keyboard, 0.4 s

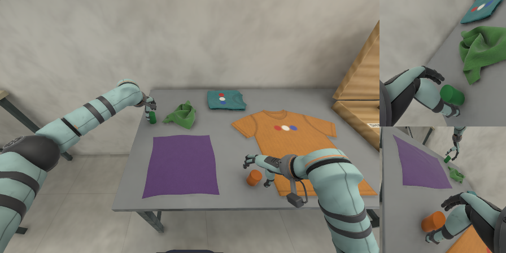R 219 449 207, 0 100 0, -57 0 82, 66, tips 13 0 105, 18 78 105, 3 78 105. L -185 449 515, 0 100 0, -14 0 -99, 66, tips 12 0 105, 18 -78 105, 3 -79 105. Base. Head 0 35. Camera 506, 0 73 69, 100 0 0

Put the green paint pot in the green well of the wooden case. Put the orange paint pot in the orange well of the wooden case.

R> f7 L> f7 w1 x1
